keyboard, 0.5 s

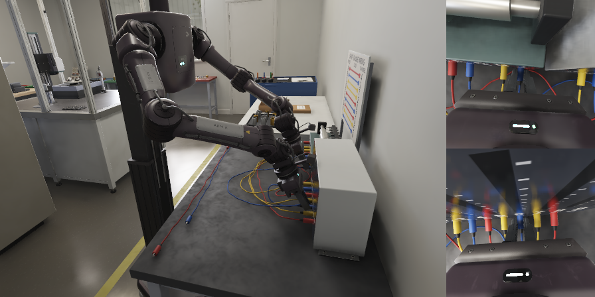R 243 503 696, 47 87 -14, -28 0 -96, 13. L 323 502 966, 44 89 -12, -27 1 -96, 13. Base. Camera 551, -2 39 92, 100 5 0

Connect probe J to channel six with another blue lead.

R> z11 L> z11
